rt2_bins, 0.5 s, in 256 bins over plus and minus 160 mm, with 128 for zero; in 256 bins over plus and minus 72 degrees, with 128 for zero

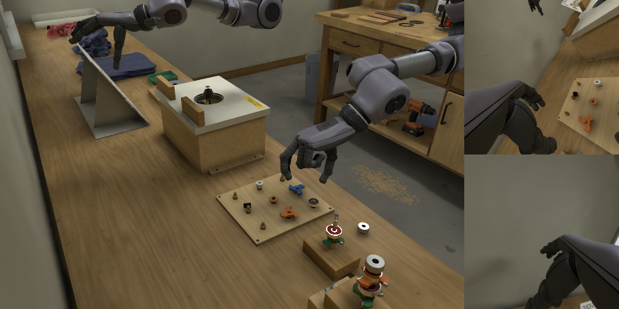R 680 -173 1189, 58 -12 -80, 66 -50 56, 96, tips 15 -12 123, 26 105 124, 5 106 125, -16 106 122, -40 102 103. L 390 327 1003, 25 7 -97, -84 51 -18, 60, tips 15 -9 124, 24 -84 126, 5 -84 125, -11 -40 66, -27 -38 59. Base. Camera 835 821 1463, -40 -75 -53, -87 49 -3

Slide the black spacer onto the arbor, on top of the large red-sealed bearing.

0 128 128 128 128 128 128 0 128 128 128 128 128 128 128 128 128 128 128 128 128 128 128 128 128 128 128 128 128 95 128 128 128 128 128 128 128 128 128 128 128 128 128 128 128 149 76 128
